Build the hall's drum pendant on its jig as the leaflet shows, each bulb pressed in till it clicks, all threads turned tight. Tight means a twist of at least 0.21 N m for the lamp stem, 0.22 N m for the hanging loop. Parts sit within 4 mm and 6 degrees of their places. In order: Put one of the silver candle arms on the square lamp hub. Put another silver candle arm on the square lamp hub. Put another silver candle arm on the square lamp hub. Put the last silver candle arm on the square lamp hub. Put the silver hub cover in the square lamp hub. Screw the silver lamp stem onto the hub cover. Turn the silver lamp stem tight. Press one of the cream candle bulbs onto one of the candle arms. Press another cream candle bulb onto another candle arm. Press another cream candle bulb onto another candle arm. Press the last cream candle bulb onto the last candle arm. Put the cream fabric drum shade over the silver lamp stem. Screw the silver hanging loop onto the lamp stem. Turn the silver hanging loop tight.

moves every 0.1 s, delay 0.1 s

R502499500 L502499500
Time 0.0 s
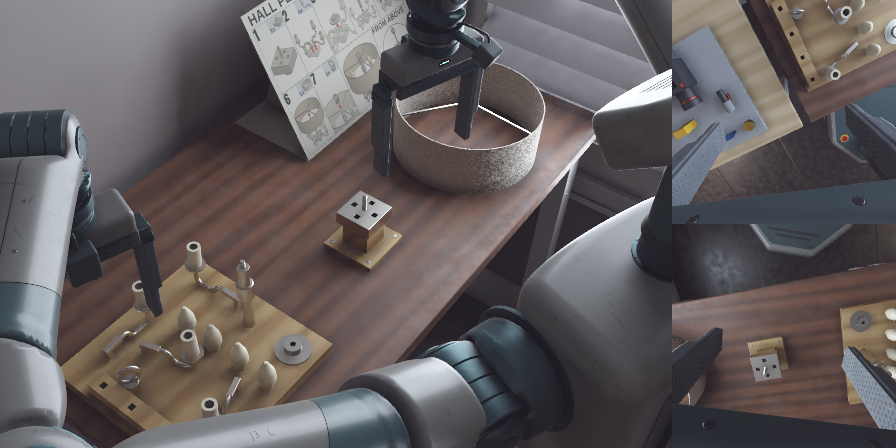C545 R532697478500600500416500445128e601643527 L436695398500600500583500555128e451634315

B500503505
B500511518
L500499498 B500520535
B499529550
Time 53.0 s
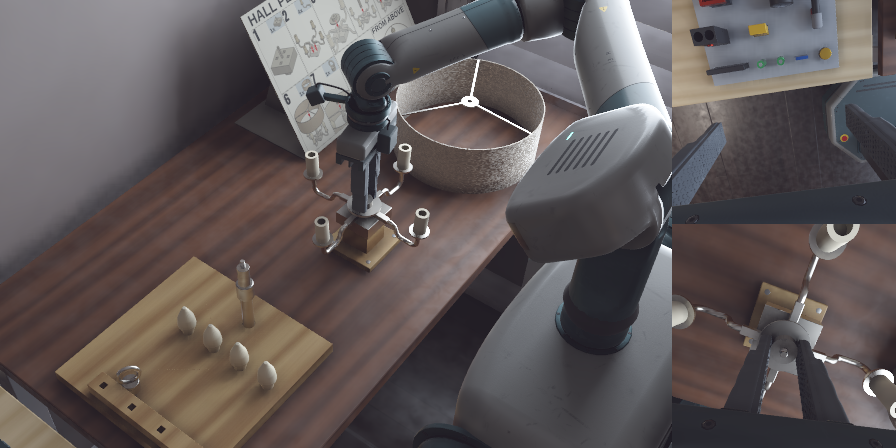C545 R515756514500600500544500590027e597670531 L420694330500600500561500579128e461634255

hold
R501500500500500500510
R501500500500500500509
hold
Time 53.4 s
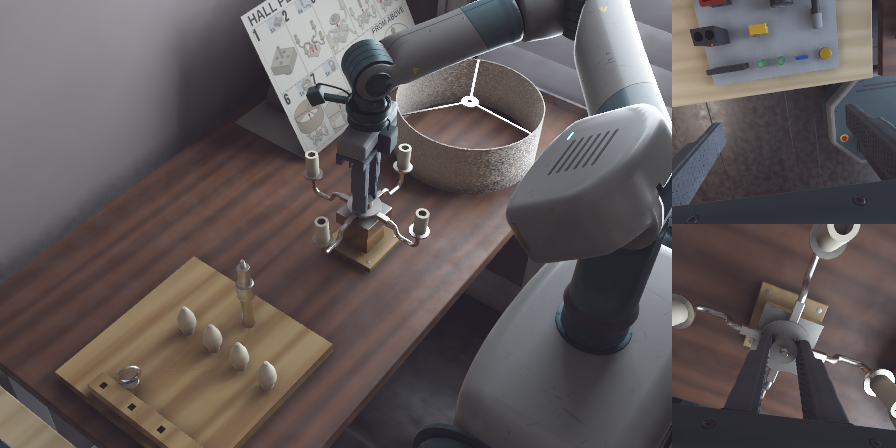C545 R515756514500600500544500590036e597670531 L420694330500600500561500579128e461634255

R501499500
R501494500
R501484500
R497470496
R491457489
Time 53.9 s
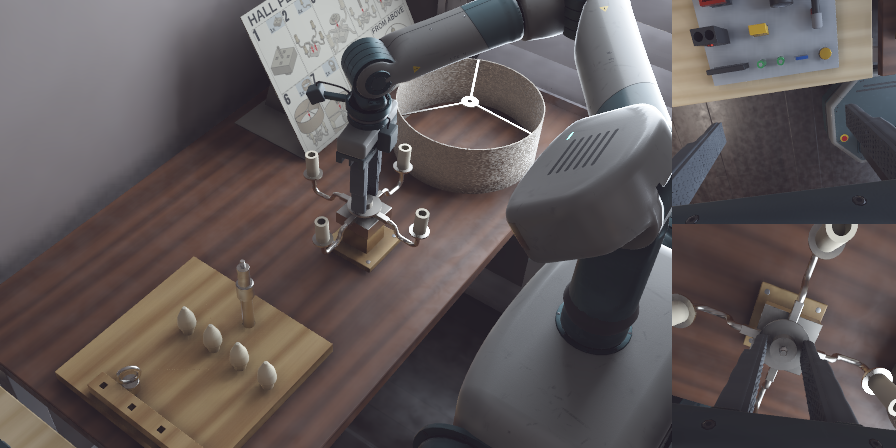C545 R515753514500600500544500590036e597668531 L420694330500600500561500579128e461634255

R481453479
R471459469
R464468461500500499503e452476492
R460474457e446477489
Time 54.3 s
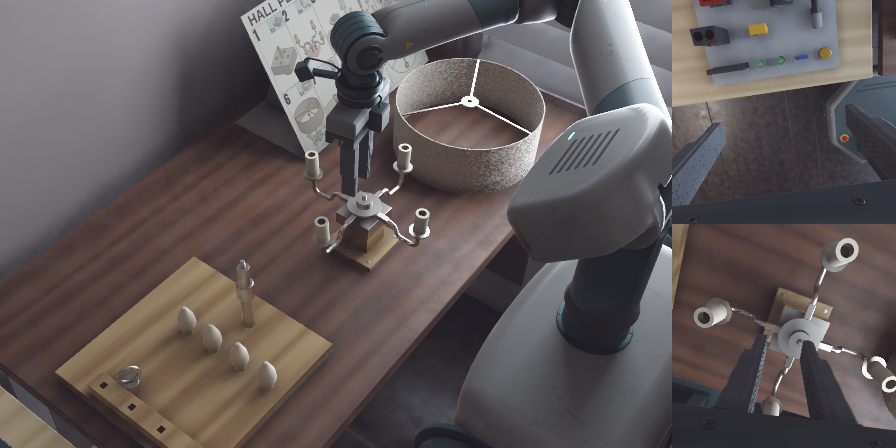C545 R508739507499600500544500590036e587661529 L420694330500600500561500579128e461634255

R458477455e444478486
R458479454e445481484
R458479454e445482481
R458480455
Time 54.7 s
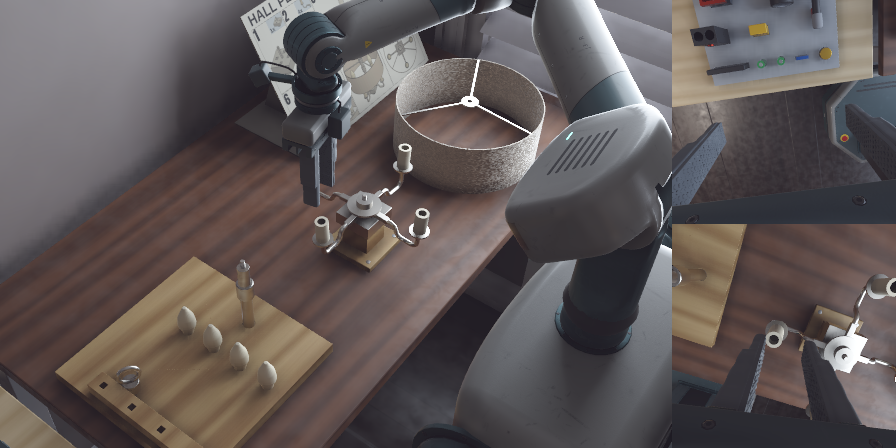C545 R493731491501600500545500589039e568653524 L420694330500600500561500579128e461634255

R458480455500499501503
R457481455
R461492457
R465509462
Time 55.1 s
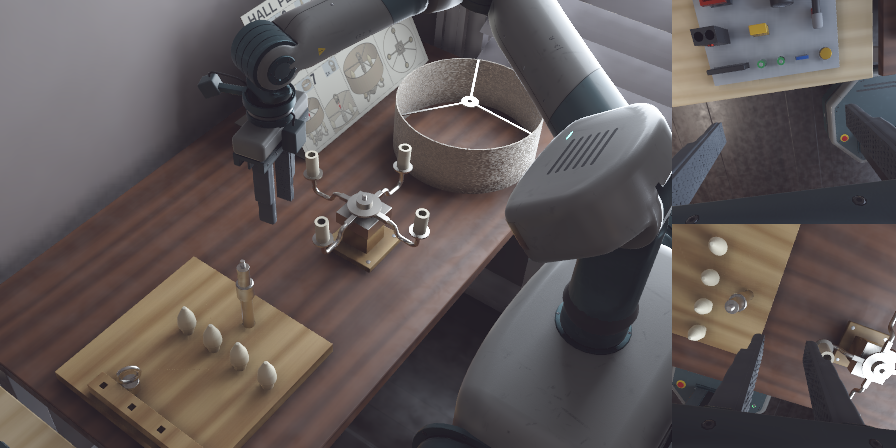C545 R477725476500600501544499590042e549649515 L420695330500600500561500579128e461634255

R475523473
R486527485e478512491
R496522494
R500512498
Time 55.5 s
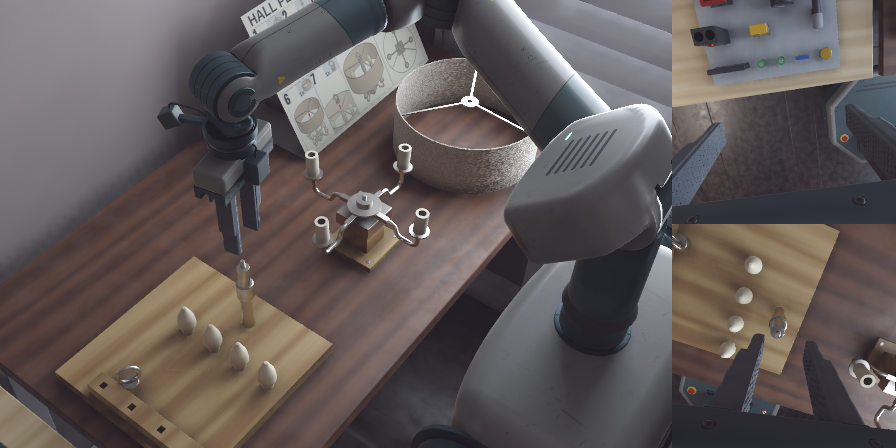C545 R468732467501600500544499590042e540652511 L420695330500600500561500579128e461634255

hold
hold
hold
hold
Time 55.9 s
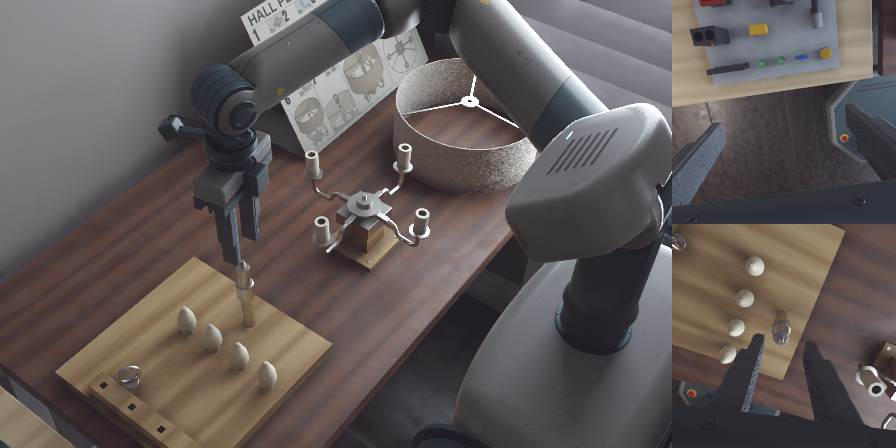C545 R468734467500600500544500590042e540652512 L420694329500600500561500579128e461634255

hold
hold
R502499501
hold
R502500501
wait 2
R502508498
